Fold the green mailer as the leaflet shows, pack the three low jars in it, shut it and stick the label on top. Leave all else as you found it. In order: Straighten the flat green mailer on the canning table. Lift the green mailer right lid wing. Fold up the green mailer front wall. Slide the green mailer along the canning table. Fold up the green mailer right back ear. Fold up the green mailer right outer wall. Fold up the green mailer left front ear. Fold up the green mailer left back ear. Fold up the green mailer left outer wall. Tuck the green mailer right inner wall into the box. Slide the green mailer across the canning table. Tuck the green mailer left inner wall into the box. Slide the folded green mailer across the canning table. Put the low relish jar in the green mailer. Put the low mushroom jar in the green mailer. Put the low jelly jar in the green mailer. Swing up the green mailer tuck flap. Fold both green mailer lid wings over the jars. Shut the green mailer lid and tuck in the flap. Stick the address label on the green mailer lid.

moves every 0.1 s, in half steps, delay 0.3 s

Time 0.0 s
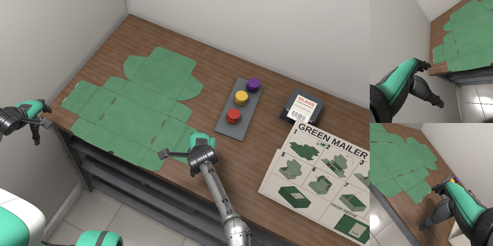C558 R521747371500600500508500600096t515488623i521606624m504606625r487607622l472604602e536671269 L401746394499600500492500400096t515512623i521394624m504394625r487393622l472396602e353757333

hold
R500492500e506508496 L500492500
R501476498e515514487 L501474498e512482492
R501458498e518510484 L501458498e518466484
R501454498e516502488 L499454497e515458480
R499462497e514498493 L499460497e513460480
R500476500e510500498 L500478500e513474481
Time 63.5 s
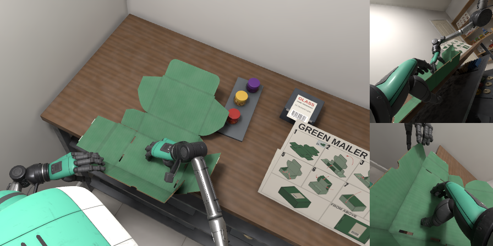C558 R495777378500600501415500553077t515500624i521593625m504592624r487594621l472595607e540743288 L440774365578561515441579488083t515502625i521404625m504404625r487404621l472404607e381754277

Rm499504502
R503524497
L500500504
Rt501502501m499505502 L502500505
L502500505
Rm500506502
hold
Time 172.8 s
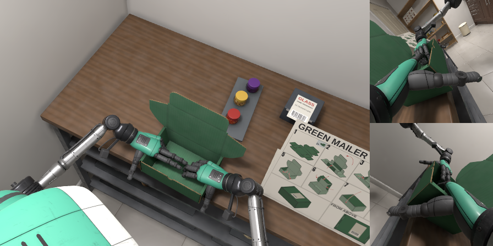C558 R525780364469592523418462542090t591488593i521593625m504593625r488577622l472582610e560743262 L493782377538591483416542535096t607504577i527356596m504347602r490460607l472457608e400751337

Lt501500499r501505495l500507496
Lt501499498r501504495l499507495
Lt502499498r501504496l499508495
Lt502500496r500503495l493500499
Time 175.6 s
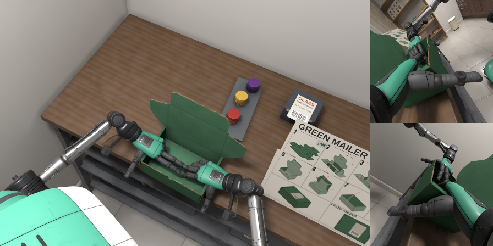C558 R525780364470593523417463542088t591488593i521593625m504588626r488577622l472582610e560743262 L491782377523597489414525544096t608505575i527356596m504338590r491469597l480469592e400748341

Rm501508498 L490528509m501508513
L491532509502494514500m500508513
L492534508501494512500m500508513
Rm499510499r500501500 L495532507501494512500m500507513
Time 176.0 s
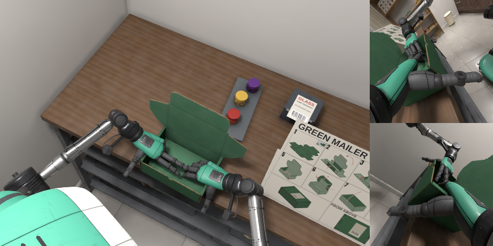C558 R525780363471593522417464542087t591488593i521593625m504586626r488577622l472582610e560742262 L490782378516598493413518545096t608505575i527356596m504334583r491466599l480467594e400747343

Rm499508499r499502500 L498530505500492509500
Rr499503499l501501500 L498530505500492509500m500507513
hold
L495528507501494513500
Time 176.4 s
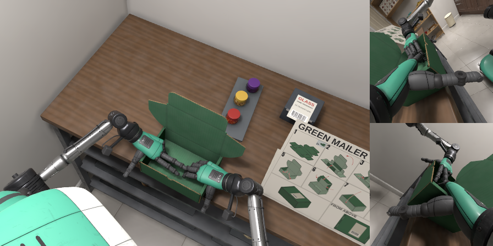C558 R525780363471593522417464543087t591488593i521593625m505586626r488578622l472582610e560742262 L490784378519598492413520546096t609505574i527356596m504333581r491466598l480467593e401747342

hold
hold
R502502505500500500500 L502502505500500500500
hold
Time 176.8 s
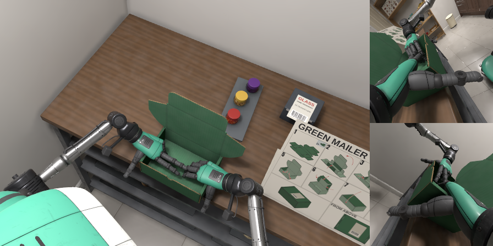C558 R525780363471593522417464543087t591488593i521593625m504586626r487580621l472583610e560742262 L490784378520598491414522545096t609505574i527356596m505334582r491467598l480468593e401748342

Rm500505500
R498502499 Lt500499501m499508512
Lm498509512
R499506497501500507500 L501510503499494506500m498508510
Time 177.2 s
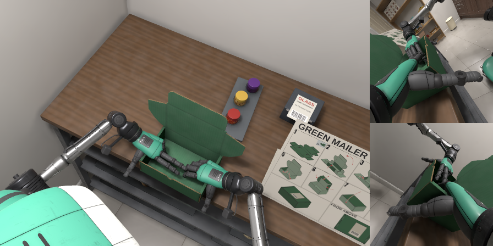C558 R525780364473594522416466543089t591488593i521593625m504591625r487580621l473583610e560742262 L491784378523597489415525547096t609505574i527356596m506337589r491469596l480470591e401748342

R500512496501502513500 L501522503499488506500
R499514493502502516500 L501534503498486505500t500498500
R501516492 L502536501495488502500
L504538502494490499500
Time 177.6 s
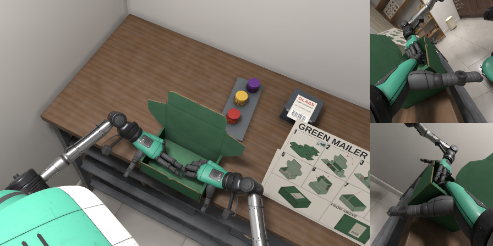C558 R525780364470593522417463543090t591488593i521593625m504592626r487580621l473583610e560742263 L491784378522597490415524546096t609505574i527356596m506345600r491469596l480470591e401748342

hold
R502518496
R502518496501500507500
hold
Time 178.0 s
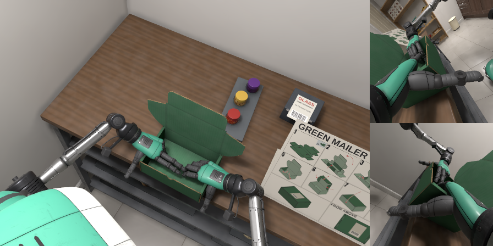C558 R525780364467592523419460543090t591488593i521593625m503592626r487580621l472583610e559743262 L491784378526596489414528544096t609505572i527356596m509345599r491470595l480471590e401749341

hold
Li499504506m495510511r499493508l500493507
Li498503505l500492507
Li497504505m495510511r498492508l501492507
Li497505505m495511510r499491508l501491506
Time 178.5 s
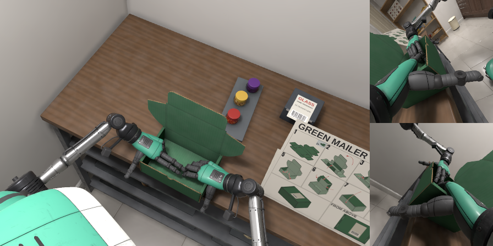C558 R525780364467592523419460543090t591488593i521593625m503592626r487580621l472583610e559743262 L491784378525596490414527544096t609505573i527357597m509345599r491470595l480470591e401749341

Li498507507m495511509r499491507l501491505
Li499508507m495512509r500491507l501490505
Li499508507m496512508r499490506l501490504
Li499507505m499513507r499490506l501490504
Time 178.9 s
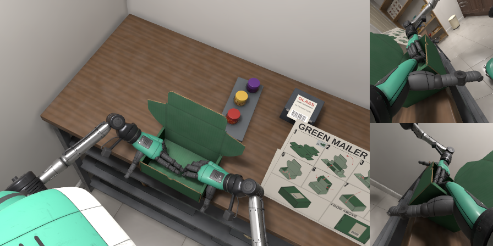C558 R525780364467592523419460543090t591488593i521593625m503592626r487580621l472583610e559743262 L491785378525596491414526543096t609505573i523365607m507359614r490457609l479458601e400749341

Li499507505m500512507r499490506l501489504
Li499509506m500509504r499490506l502489503
Li500510505m500507502r499490506l502489502
Li500509505r500489506l502488502
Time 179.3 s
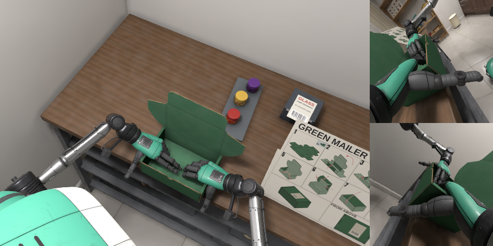C558 R525780364467591523419460542090t591488593i521593625m504593625r487580621l472583610e559743262 L491785378525597492413526542096t609505573i522377615m504375623r489452611l478448606e400749340

L503532497i500506503m500504501l504488501
R502512501 L504526495488496497500
R500506504 L507520494487498494500
R500506504 L507514494486498492500
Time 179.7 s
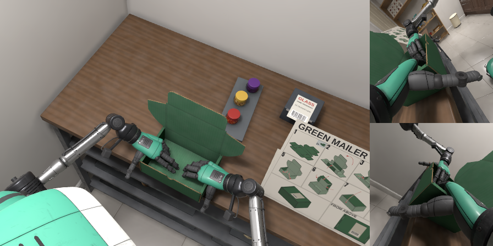C558 R525780364466591523419460542090t591488593i521593625m504593625r487580621l472583610e559743262 L491785379525597492413526542096t608504575i522387621m504382625r489450611l474433610e400749340

L505508493486496492500
L504502495488496493500i500506503m500503500r499489504l499496500
L506498496491498491500r498488504
Lm500503500r499488503
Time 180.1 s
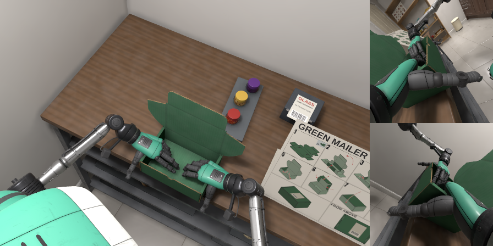C558 R524779364466591523420459543090t591488593i521593625m504593625r487580621l473583610e559743262 L492784378531594488415533541096t608505575i522388622m504384626r489442616l474428610e400750339

Lm500503500r499488503l500498501
Lm500503499r500491502
Lm500503499r500494502l500498500
Lm500503499r500497501l500496500
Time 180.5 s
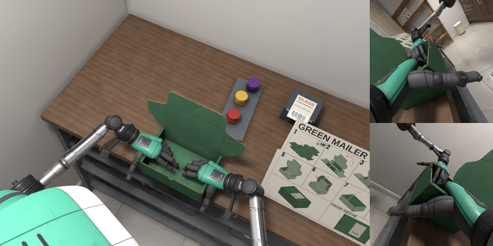C558 R525779364465591524420458543090t591488593i521593625m504593625r487580621l473583610e559743262 L493783377534593486416537540096t608504575i522394624m504388626r487427621l473424610e400750338

R501508498 L502502496496498500500m500503500 B501501500
R501508494 L502502495 B502501500
R500506491 L501504492 B504502500
R499506488 L500504489m500501500 B506502500
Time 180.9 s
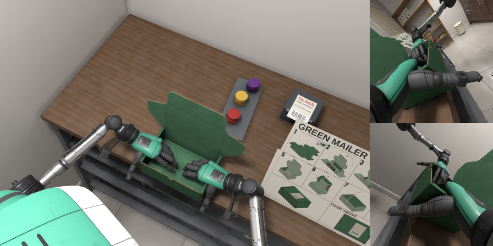C558 R524779364465591524420458543090t591488593i521593625m504593625r487580621l473583610e559743262 L493783377534593485416537540096t608504575i522394624m504392625r487421623l473419611e400751338

R500508485 L500504485 B507503500
R499508482 L501504483 B508504500
R499506478 L500504480 B510505500
R498506475 L500504476 B511505500
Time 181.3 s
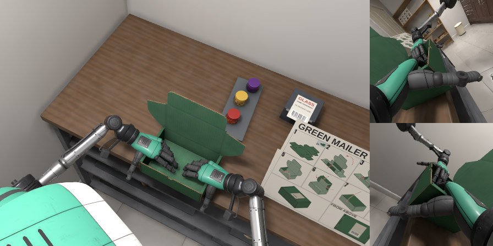C558 R524779364465591524420458543090t591488593i521593625m504593625r487580621l473583610e559744262 L493783377534593485416538540096t608504574i522394624m504393625r487421623l473419611e399751339

R499506473 L501504474 B512505500
R500506471 L500504471 B513506500
R498506469 L500504471 B514506500
R498506469 L500504470 B514506499
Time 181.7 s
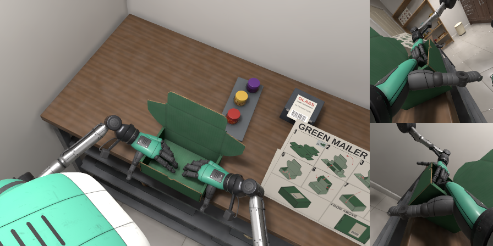C558 R525779364465591524420458543090t591488593i521593625m504593625r487580621l473583610e561743262 L493783377535593485416538539095t608504574i522394624m504394625r487421623l473419611e397752341

R497506468 L498504469 B515507499
R497506466 L499504467 B515507500
R499504467 L499506467 B515507500
R497504466 L499504467 B515507500
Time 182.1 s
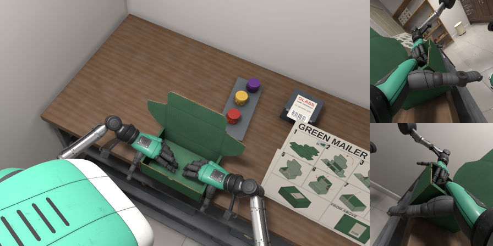C558 R525779364465591524420458543090t591488593i521593625m504593625r487580621l473583610e562743262 L493783377535593485416538540095t609504574i522394624m504394625r487421623l473419611e395753344

R497506466 L499504467 B515507500
R498504469 L500506470 B514506500
R498504469 L500506470 B513506500
R500504471 L500506471 B513506500
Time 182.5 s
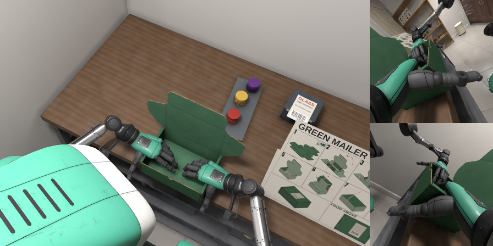C558 R525779364465591524420458543090t591488593i521593625m504593625r487580621l473583610e564742262 L493783377535593485416538540095t609504574i522394624m504394625r487421623l473419611e392754347

R499504473 L501506474 B512506500
R497504477e507488479 L500506476 B511505500
R498504479 L501506478 B510504500
R500504480 L501506483 B509503500
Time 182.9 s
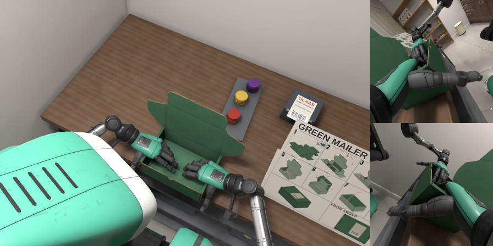C558 R525780364465591524420458543090t591488593i521593625m504593625r487580621l473583610e565739262 L493783377535593485416538540095t609504574i522394624m504394625r487421623l473419611e389755351

R500504485 L502506486 B507503500
R500504489 L500506489 B505503500
R500504491 L501506494 B503502499
L502506496 B502501499
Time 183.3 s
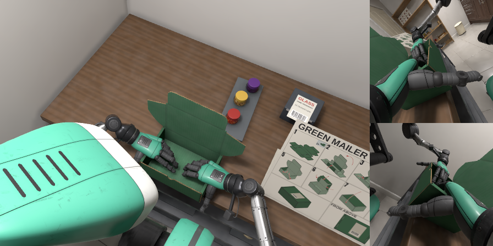C558 R525780364465591524420458543090t591488593i521593625m504593625r487580621l473583610e567737262 L493783377535593486416538540095t609504574i522394624m504394625r487421623l473419611e388755353

hold
hold
hold
R498500504498500499500 L504498502499500497500
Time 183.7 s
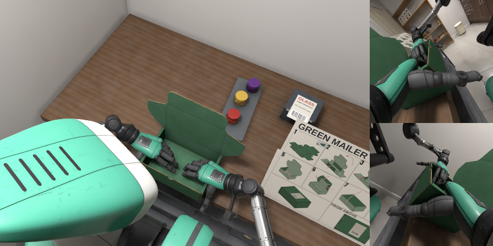C558 R525780364465591524420458543090t591488593i521593625m504593625r487580621l473583610e567736262 L493783377535593485416538540095t609504574i522394624m504394625r487421623l473419611e387755354

R494500508 L505496502498500495500
R490502517 L504498511
R489502526500500500500 L497498521
R486502536 L492498534
R483502547 L490498543498498499500
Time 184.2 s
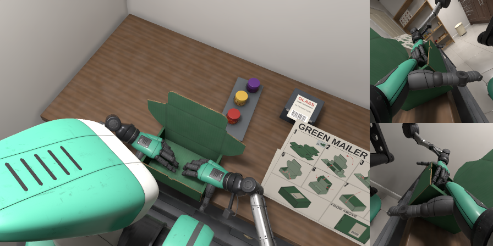C558 R524780366466591523420459544090t591488593i521593625m504593625r487580621l473583610e567737264 L494782378537592485417540540095t609504574i522394624m504394625r487421623l473419611e388756354

R481502557498498499500 L487498553
R479502563 L484498561
R479504567 L483498564
R479504567 L483498564501498503500
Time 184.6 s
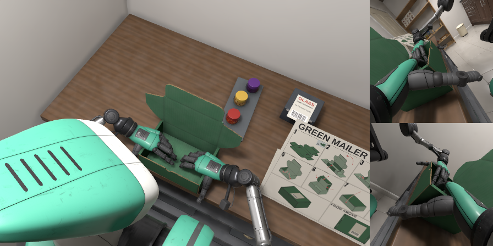C558 R522779373466591523420459543090t591488593i521593625m504593625r487580621l473583610e565740270 L492782385538591484418542539095t609504574i522394624m504394625r487421623l473419611e388755356

R479504567500498500500 L483498564
R479504567 L484498565
R480504565 L483498563
R480506561 L486498557502498501500
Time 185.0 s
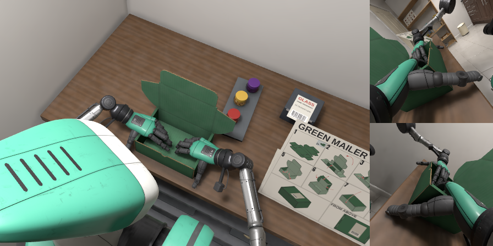C558 R518779387466591522419459543090t594488591i521593625m504593625r487580621l473583610e562744283 L487782398538591484417541538095t609504574i522394624m504394625r487421623l473419611e390753361

R482506551 L487498549
R487506540 L491498540
R491506525 L497498523
hold
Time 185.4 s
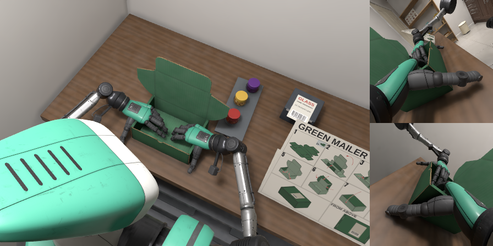C558 R514779401465591522419459542090t594488591i521593625m504593625r487580621l473583610e556746299 L483782412539591485417541538095t609504574i522394624m504394625r487421623l473419611e393750369

L502498501
R497504503500498500500
hold
hold
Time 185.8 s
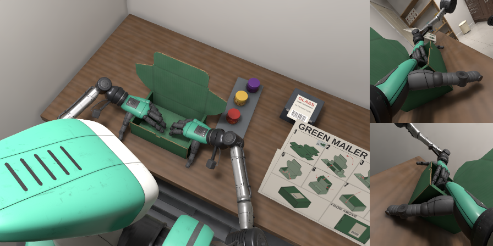C558 R513779403466591522419459542090t594488590i521593625m504593625r487580621l473583610e555745302 L482782415539591485417541538095t609504574i522394624m504394625r487421623l473419611e394749370

L502496501
hold
R497502501e508510501 L503496499e496512505
Re514522502 L503496499e493524506
R497502503e514530502 Le491532509
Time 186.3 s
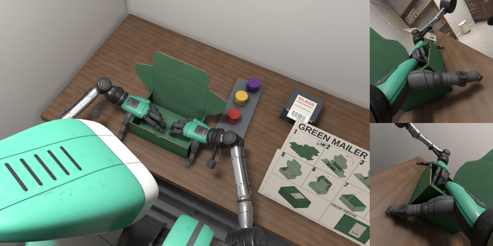C558 R513779404466591522419459542090t594488591i521593625m504593625r487580621l473583610e555745302 L482782415538591485417541538095t609504574i522394624m504394625r487421623l473419611e394749370

Re514532502 Le493532512
Re514534502 Le493534512
Re514534504 L503496499e493534512
R497504503e512530503 Le495530511
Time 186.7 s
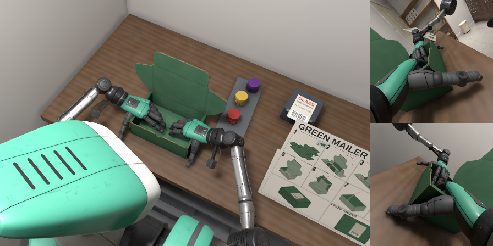C558 R513779404466591522419460542090t594488591i521593625m504593625r487580621l473583610e558751303 L482782415538591485417541538095t609504574i522394624m504394625r487421623l473419611e393755372

Re509524504 L503498499e496522509
R497504501 Le497514507
hold
hold
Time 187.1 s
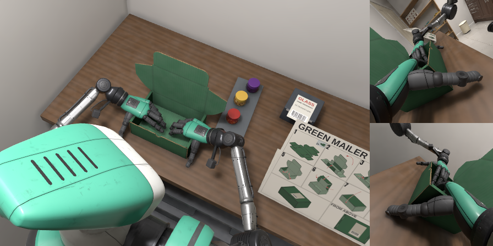C558 R513779404466591522419460542090t594488591i521593625m504593625r487580621l473583610e561757303 L482782415539591485417541538095t609504574i522394624m504394625r487421623l473419611e392762374

hold
hold
R497502501 L500498500
R503490497 L495486502
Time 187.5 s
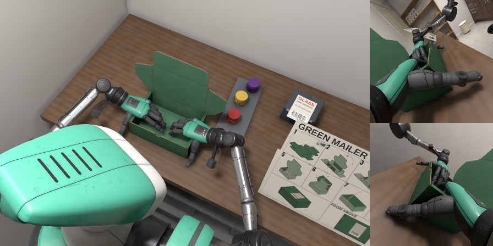C558 R513779404466591522419460542090t594488591i521593625m504593625r487580621l473583610e562758304 L482782415539591485417541538095t609504574i522394624m504394625r487421623l473419611e391763374

R509474495 L489470504
R510448491 L488448503t500500501
R509428489 L487432499t499500501r500499500l500498499
R506418485 L484422497l497496499
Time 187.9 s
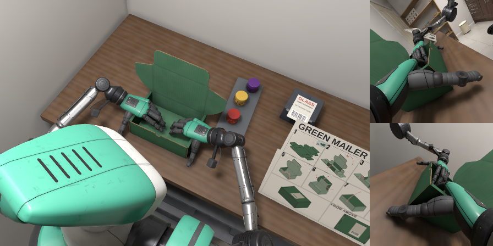C558 R514777403466591522419460542090t592488593i521593625m504593625r487580621l473583610e563757303 L481779416538591485417541538095t609504574i522394624m504394625r487421623l473419611e391762375

R503446488 L488448497r500499499l496496499
R502478496 L496480498l495499499
L500500500l496500500
Ll498501500
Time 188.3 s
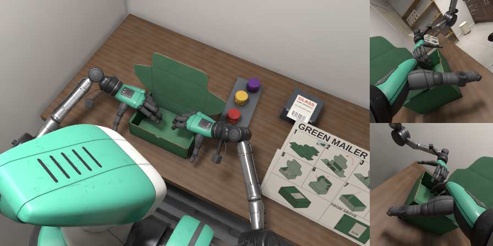C558 R515762400466592522418460542090t592488593i521593625m504593625r487581621l473583610e566753303 L478765415538591486417541538095t608503576i522394624m504394625r487420622l470416610e389758378

Ll499502500
R500498500 L498498499l500502500
R501478492 L495478498
R504448482 L486450498l500501500
R506430476 L480432496
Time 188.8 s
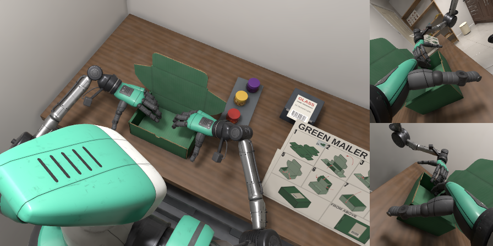C558 R515762400466592522418460542090t592488593i521593625m504593625r487581621l473583610e566753304 L479765416538591486417541538095t608504576i522394624m504394625r487420622l467418610e389758378

R506426476 L478430495501502498500
R505450485 L484450497
R502478495
R500498500499500502500 L500498500
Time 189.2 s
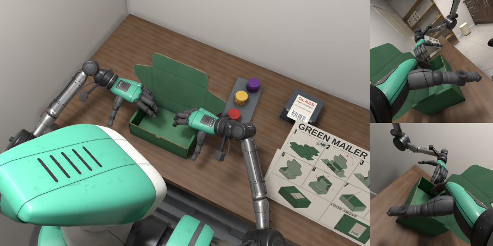C558 R516751397466592522418460542090t592488593i521593625m504593625r487581621l473583610e570749303 L475754415538591486417541538095t608503576i522394624m504394625r487420622l467419610e387755381

hold
hold
hold
R499500497
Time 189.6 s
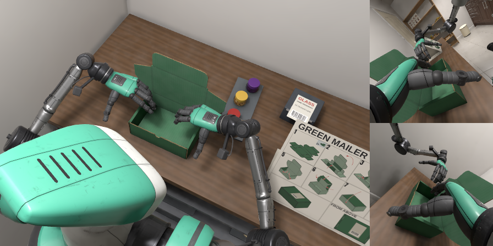C558 R517747395466592522419460542090t592488593i521593625m504593625r487581621l473583610e570748303 L474750415539591486417541538095t608503576i522394624m504394625r487419622l467419610e387754381

R500498496 L498498499
L497498497
hold
hold
hold
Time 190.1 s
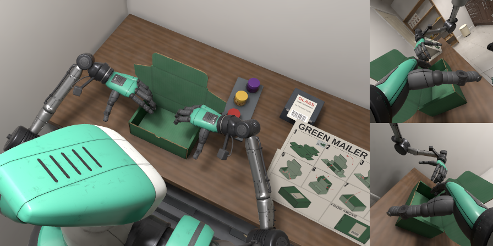C558 R517746395466591522419460542090t592488593i521593625m504593625r487581621l473583610e570748303 L474750415539591486417541538095t608503576i522394624m504394625r487419622l467419610e386754381

hold
Rt487498511i500504501m500502500r500496499l500499500
Rt461496524i501505501m501506500r501478490l502485498
Rt439499527i502510500m502510500r502464471l506463484
Rt445502518m502511500r502468454l506458462
